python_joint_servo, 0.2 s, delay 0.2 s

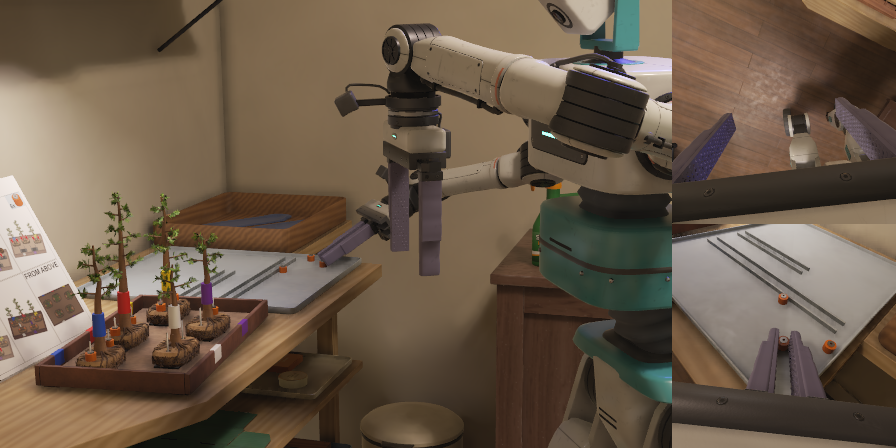R joints 141 124 -137 59 131 -57 -87, 351 -706 25, 85 14 -50, 16 -99 0, 14. L joints 106 42 -86 109 -74 100 -111, 408 165 232, 0 0 -100, 0 -100 0, 128. Torso joints 362. Base. Camera 783 1513 559, -20 -96 -20, -98 20 -2
right.servo_j([2.466, 2.159, -2.392, 1.034, 2.282, -0.999, -1.521])
right.gripper.move(0.014)
left.servo_j([1.848, 0.733, -1.502, 1.907, -1.291, 1.738, -1.936])
left.gripper.move(0.128)
torso.move(0.362)
base.move(0.000, 0.000, 0.000)

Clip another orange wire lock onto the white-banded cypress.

right.servo_j([2.562, 2.045, -2.489, 0.928, 2.279, -1.035, -1.487])
right.gripper.move(0.000)
